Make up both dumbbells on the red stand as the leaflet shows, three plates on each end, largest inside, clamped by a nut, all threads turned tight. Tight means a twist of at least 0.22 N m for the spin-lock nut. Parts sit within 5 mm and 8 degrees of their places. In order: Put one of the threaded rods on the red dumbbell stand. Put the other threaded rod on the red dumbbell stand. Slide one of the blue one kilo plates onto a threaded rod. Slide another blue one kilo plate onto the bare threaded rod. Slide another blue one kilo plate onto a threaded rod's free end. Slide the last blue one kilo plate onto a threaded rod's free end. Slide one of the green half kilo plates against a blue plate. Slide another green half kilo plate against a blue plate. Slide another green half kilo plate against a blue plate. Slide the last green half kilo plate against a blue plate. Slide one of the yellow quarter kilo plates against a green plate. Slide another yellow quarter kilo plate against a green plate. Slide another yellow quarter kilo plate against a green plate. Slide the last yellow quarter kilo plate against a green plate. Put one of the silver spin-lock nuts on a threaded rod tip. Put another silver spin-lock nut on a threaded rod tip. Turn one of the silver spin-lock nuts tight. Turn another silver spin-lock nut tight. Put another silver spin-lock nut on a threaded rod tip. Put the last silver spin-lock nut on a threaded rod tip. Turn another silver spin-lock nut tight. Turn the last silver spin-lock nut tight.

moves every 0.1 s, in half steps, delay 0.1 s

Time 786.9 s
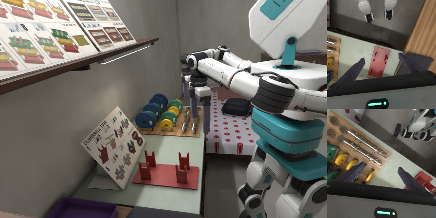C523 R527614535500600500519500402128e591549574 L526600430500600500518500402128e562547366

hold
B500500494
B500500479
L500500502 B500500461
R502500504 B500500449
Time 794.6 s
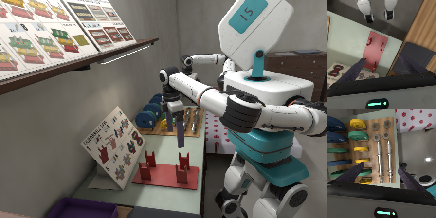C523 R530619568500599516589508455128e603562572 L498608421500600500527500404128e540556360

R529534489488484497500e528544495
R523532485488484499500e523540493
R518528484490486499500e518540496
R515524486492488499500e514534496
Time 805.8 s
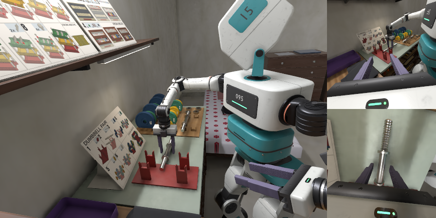C523 R486670479500600500597500477060e514586546 L545603358441530575579500562064e657574324

hold
hold
R500498500500500500460
R500498500500500500460
R500500500500500500460
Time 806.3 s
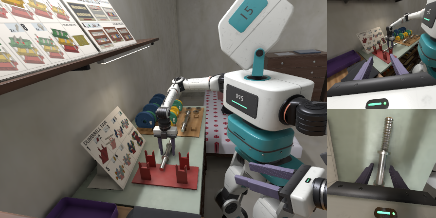C523 R486672479500600500597500477060e514587546 L545603358441530575579500562064e657573324

hold
R500500500500500500466
hold
hold
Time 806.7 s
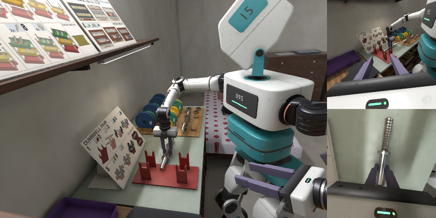C523 R486672479500600500597500477027e514587546 L545603358441530575579500562064e657573324

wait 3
R500478498
R495454492
R481418478
R476388464
R471382457
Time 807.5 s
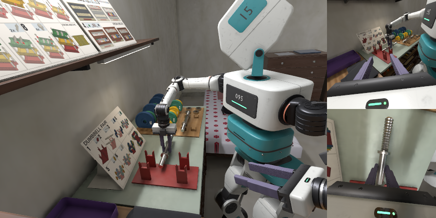C523 R485666478501600501597500476027e513585545 L545603358441530575579500562064e657573324

R466394451
R459418440e467468439
R449438425e466470425
R442458414e466478411
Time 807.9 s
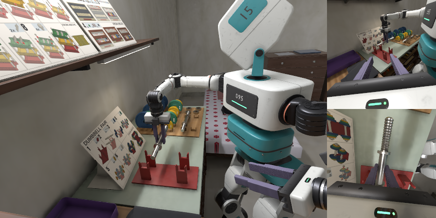C523 R478644468501600501597500476027e507577535 L545603358441530575579500562064e657573324

R440472412e471486405
R447484419498500502500e478494408
R456490432e487494423
R471494457e494494450
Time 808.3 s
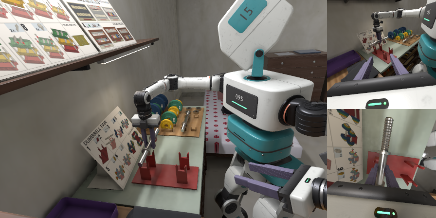C523 R465637448501600501597499477027e500574513 L545603358441530575579500562064e657574324

R484494480e497498474
Re499498494
hold
hold
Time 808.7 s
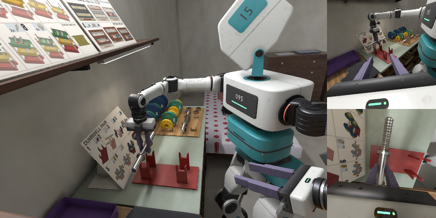C523 R460638442500600500597500477027e499574506 L545603358441530575579500562064e657574324

R500492500
R500494500
R502508500
R502522500
R500532502
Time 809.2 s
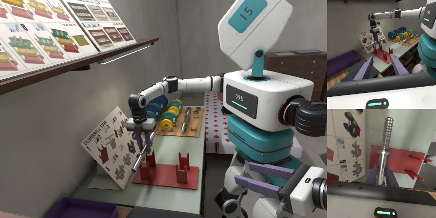C523 R460639442500600500597500477027e499575506 L545603358441530575579500562064e657574324

R500534500
R502532502
R502524500
R502518500
